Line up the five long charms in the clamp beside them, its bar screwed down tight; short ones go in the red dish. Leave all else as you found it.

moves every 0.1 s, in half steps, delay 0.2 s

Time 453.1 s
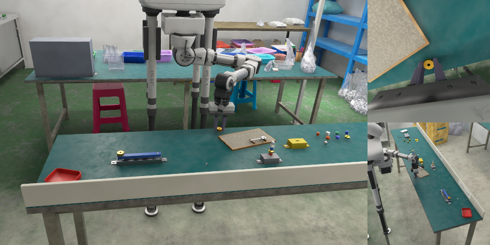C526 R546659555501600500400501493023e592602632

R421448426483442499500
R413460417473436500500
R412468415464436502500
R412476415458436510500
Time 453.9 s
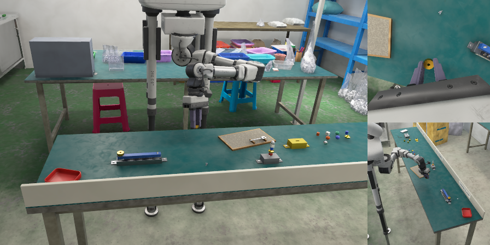C526 R515643526504595469434479427023e587600596

R414494418524438527500
R420496421537440521500
R421498426542442514500e400462383
R425498430535446506500e401452400
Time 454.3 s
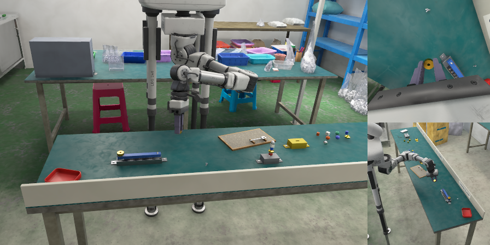C526 R498641509500597476476477406023e573605573

R432496435525450502500e410462422
R450500453514462501500
R468502470506474500500
R487498485
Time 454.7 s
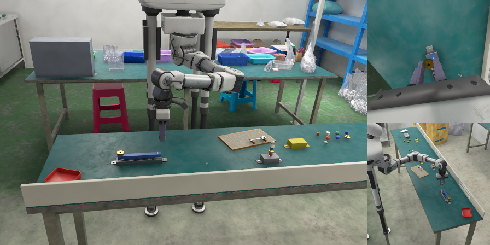C526 R483641495500600499513499401023e554598552

R496498496499496501500
R501500499
R501502499500500500500
hold
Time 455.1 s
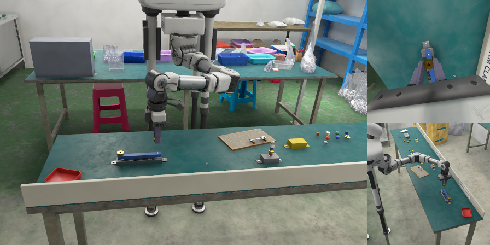C526 R480641492500600500521500402023e548597548

hold
R501506501500490500500
R501516501500480500500
R501534501501472499500
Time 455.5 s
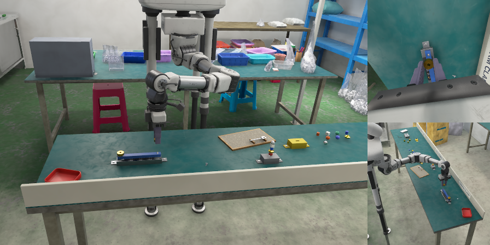C526 R480641492500600500521500402023e548598548

R501546501501470499500
R501542501500478500500
R500530500
R500518500
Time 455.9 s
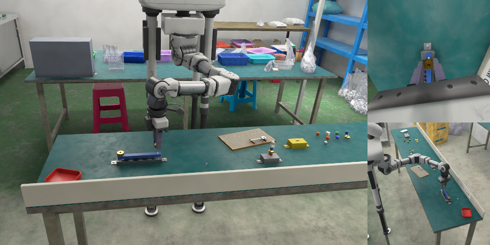C526 R481648492501600501539501408023e548601549

R500514500
R500510500
R500506500
hold
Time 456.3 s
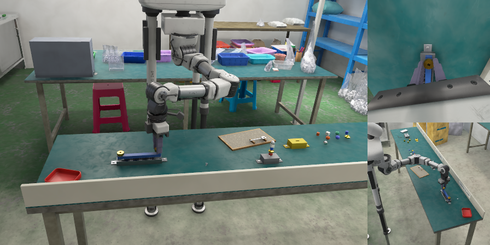C526 R481652492501600501541500409023e548603549

hold
R500502500501548501500
R500502500500594500500
R500502500500620500500
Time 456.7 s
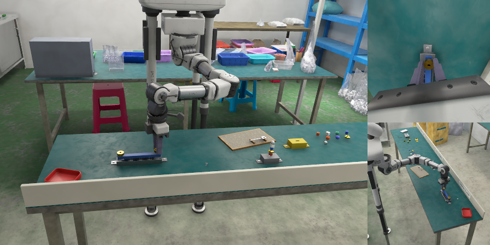C526 R481653492501600501540500408023e548603549

R499502501501622499500
R500502503501624499500e499496499
R500502503501624499500
R500502503501622499500
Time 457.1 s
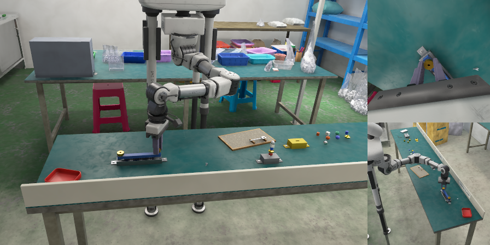C526 R481653492501600500460501408023e549601549

R500502503501622499500
R500502503501624499500
R501502504501624499500
R501502504501624499500
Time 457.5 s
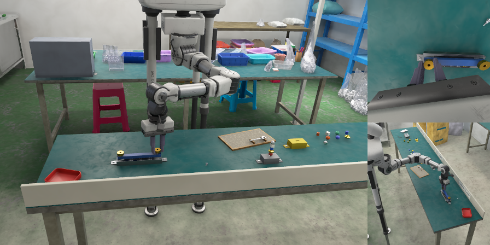C526 R481653492500600500405500469023e549599549

R501502504501622499500
R501500504501622499500e500498500
R503500503501622499500
R503500503501624499500
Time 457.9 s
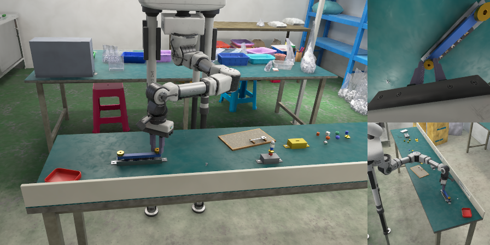C526 R480653492500600501414500551023e549597549

R503500503500624497500
R503500503500622497500
R504500502500622497500
R504500502499622499500
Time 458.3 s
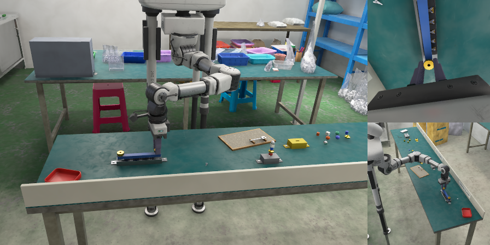C526 R480653492500600501482499598023e549596549

R504500502499624499500e500502500
R504500502499624499500
R503500500499622499500
R503500500499622499500
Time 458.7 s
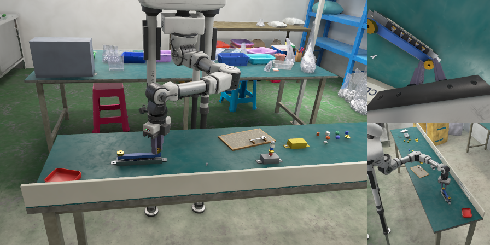C526 R480653493500600501562499578023e549595549

R503500500500622500500
R503500500500622500500
R501500499500622500500
R501500499500624500500e500502500
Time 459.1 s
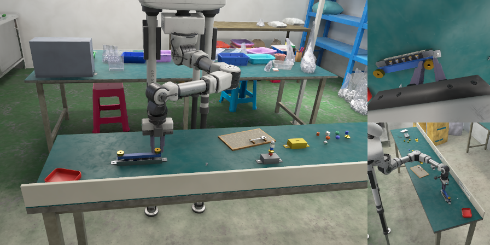C526 R481653493500600501600500506023e549594549

R501500499500616500500
R501500499500576500500
R500500500500532500500
hold
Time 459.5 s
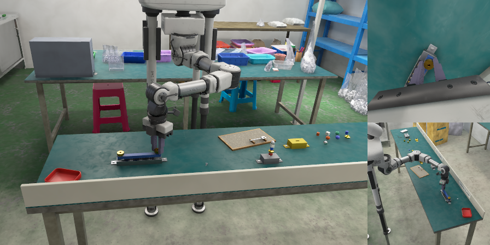C526 R481653493501600501573500432023e549593549

hold
R500500500500500500511
hold
hold
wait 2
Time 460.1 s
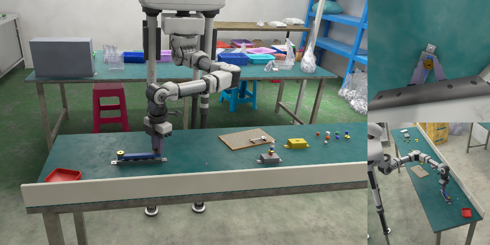C526 R481653493501600501569500427023e549593549

hold
R500500500500492500500
R500500500500452500500
R500500500500408500500
R500500500500384500500
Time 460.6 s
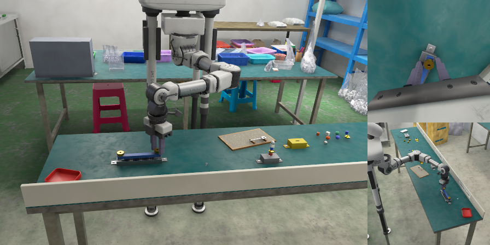C526 R481653493501600501570500428034e549593549

R500500500500378500500
R500502500500376500500e501510501
R500502500500376500500
R500500500500376500500
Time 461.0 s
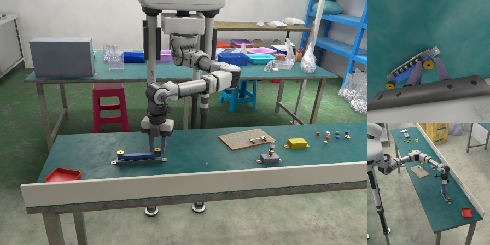C526 R481653493501600501600500491034e549593549

R500498500499378499500
R500498500499378499500
R500500500500378500500e501508501
R500500500499376501500
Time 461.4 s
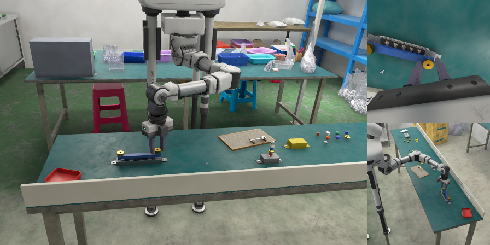C526 R481653493501600501572499569034e549594549

R500502500500376500500
R500500500500376500500e501508501
R500500500500376500500
R500500500500378500500
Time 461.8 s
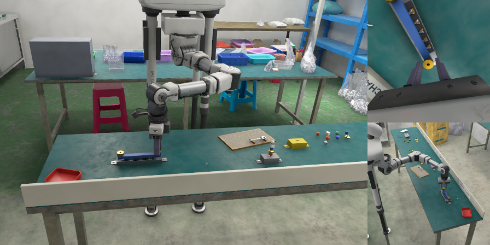C526 R481653493501600501495499600034e549595549

R500500500500378500500
R500500500500378500500e497514500
R500500500499376499500
R500500500499376499500
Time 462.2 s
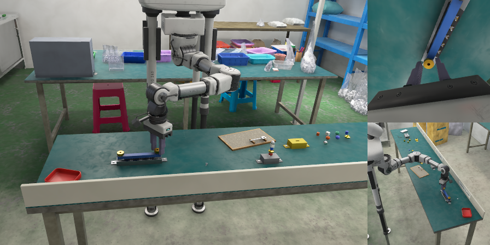C526 R481653493500600501422499562034e549596549

R500502500500376500500
R500500500500378500500
R500500500500378500500
R500500500499378499500e497514500
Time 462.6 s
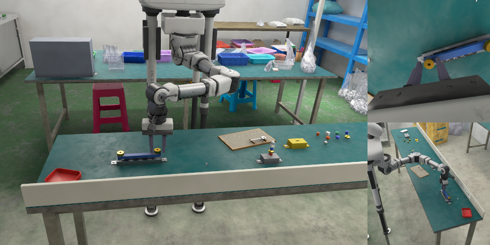C526 R481653493501600501402501482034e549599549

R500500500500376500500
R500500500500376500500
R500500500500376500481
R500500500499376499500
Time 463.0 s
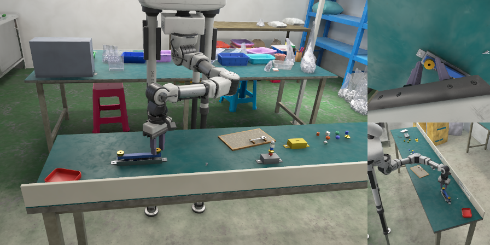C526 R481653493501600501448501414034e549601549

R500500500500384500500
R500500500500424500500
R500500500500476500500
R500500500500542500500
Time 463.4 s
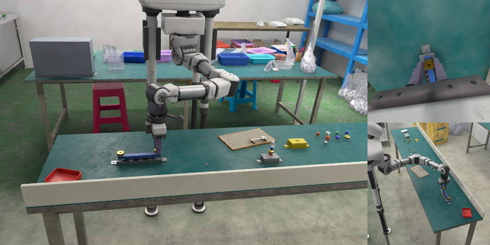C526 R481653492501600501529501404025e548603549

R500500500500592500500e499498499
R500500500500618500500
R499500501500622500500
R499500501500624500500
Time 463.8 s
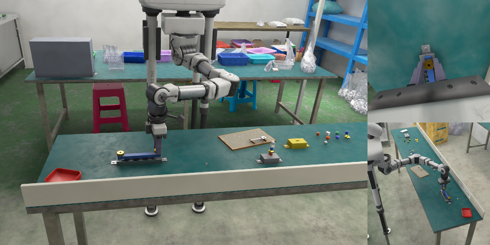C526 R481653492501600501513501401024e548602549

R500500503500624500500
R500500503501624499500
R500500503501624499500
R500500503501624499500
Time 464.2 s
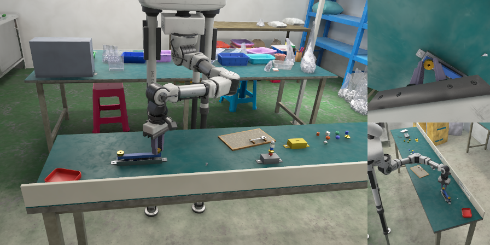C526 R481653492500600500434501425024e549600549

R501500504501624499500e499496499
R501500504501624499500
R501500504501624499500
R501500504501624499500
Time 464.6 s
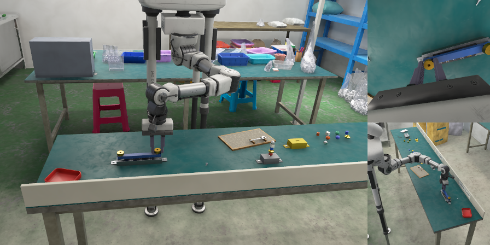C526 R481653492500600500400500500024e549598549

R503500503501622499500
R503500503501622499500
R503500503501624499500e500500500
R503500503501624499500
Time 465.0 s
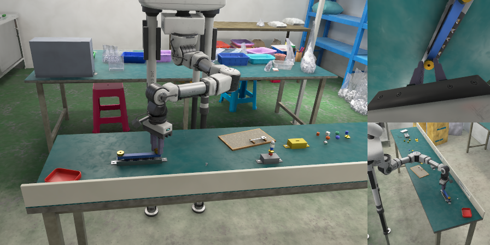C526 R480653492500600501434499575024e549596549

R504500502500624497500
R504500502499624499500
R504500502500622500500
R504500502499622499500
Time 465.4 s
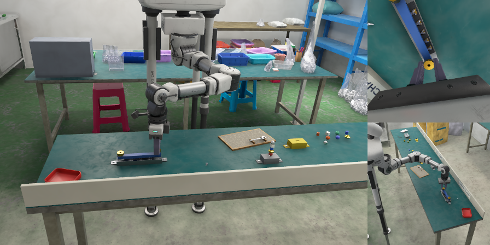C526 R480653492500600501513499599024e549596549

R503500500499622499500
R503500500500624500500
R503500500500624500500e500502500
R503500500500624500500
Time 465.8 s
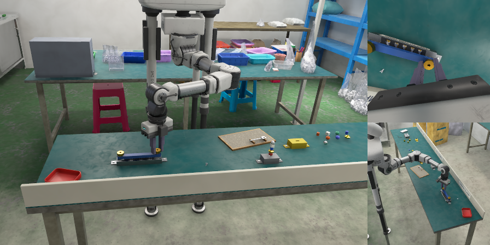C526 R480653493500600501583499555024e549594549

R501500499500624500500
R501500499500624500500
R501500499500616500500
R501500499500576500500
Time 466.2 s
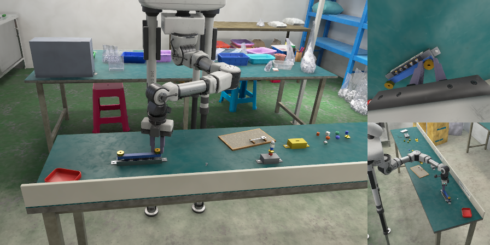C526 R481653493500600501596500473024e549594549

hold
hold
R500500500500500500500
hold
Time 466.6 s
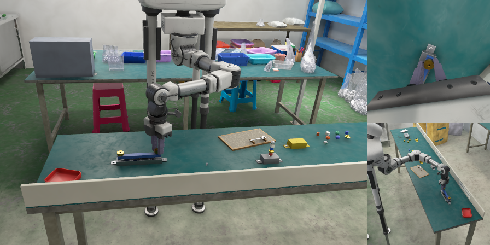C526 R481653493501600501568500427024e549593549

R500500500500500500510
hold
hold
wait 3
R500500500500474500500
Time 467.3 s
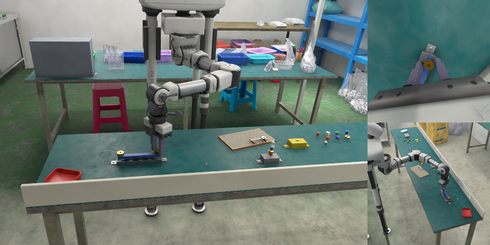C526 R481653493501600501568500427034e549593549

R500500500500430500500
R500500500500394500500e501510501
R500500500500380500500
R500502500500376500500
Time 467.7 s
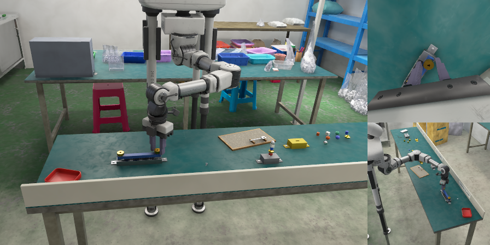C526 R481653493501600501587500450034e549593549

R500500500500376500500
R500500500500376500500
R500498500500376500500
R500500500500376500500e501508501
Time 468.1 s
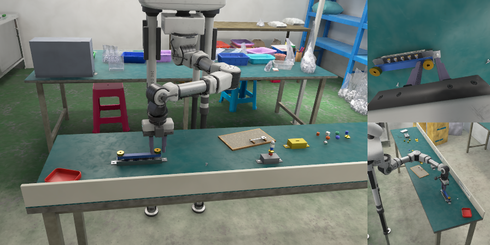C526 R481653493500600501595499533034e549594549

R500500500500378500500
R500500500500378500500
R500500500499376499500
R500500500499376499500e501508501
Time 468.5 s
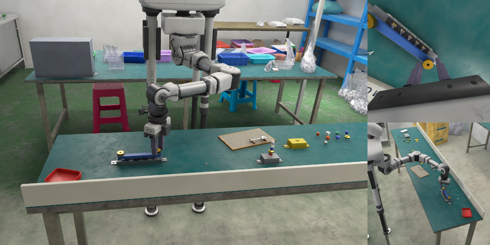C526 R481653493500600501538499593034e549595549

R500500500500376500500
R500500500500378500500
R500500500500378500500
R500500500500376500500e497514500
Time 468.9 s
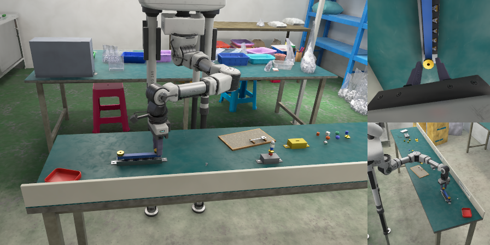C526 R481653493501600501455499589034e549596549

R500500500500376500500
R500500500500376500500
R500502500499378499500
R500500500499376499500
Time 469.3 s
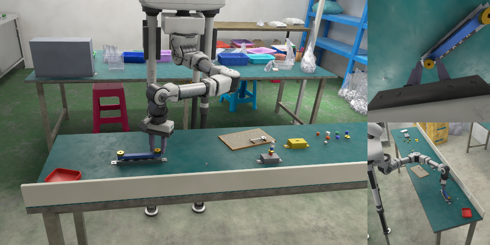C526 R481653493500600502403500525034e549598549

R500500500500376500500
R500500500500376500500
R500500500500378500500e497516500
R500500500499378499500
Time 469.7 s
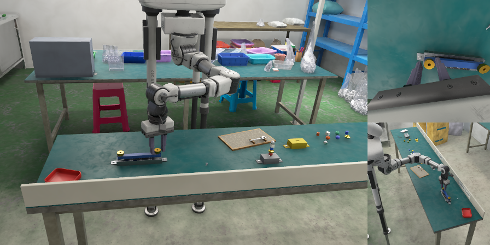C526 R481653493500600501418501443034e549599549

R500500500500376500500
R500500500500376500480
R500500500500376500500
R500500500499402499500
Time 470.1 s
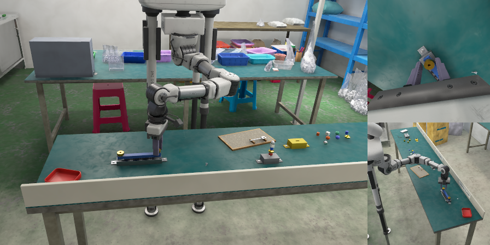C526 R481653493500600501489501401034e549602549

R500500500500448500500
R500500500500510500500
R500500500500570500500
R500500500500608500500
